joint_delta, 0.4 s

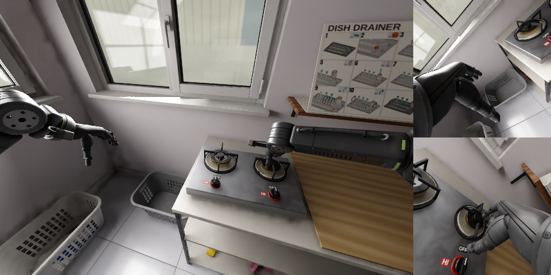R joints 111 31 -115 99 65 -70 87, 595 -125 983, 3 -6 -100, 98 -21 4, 45, tips 12 0 104, 13 79 105, 5 36 62, -8 34 55, -18 32 50. L joints -68 79 97 124 88 -82 23, 387 417 1086, 0 0 -100, -100 0 0, 81, tips 13 10 103, 18 -89 104, 3 -90 105, -11 -90 102, -24 -88 86. Torso joints 678. Base. Camera 139 22 1367, 80 19 -56, 23 -97 0

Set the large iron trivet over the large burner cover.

R525594485545495489485501t500500500i500500500m500500500r500500500l500500500 L500500499499499501499500
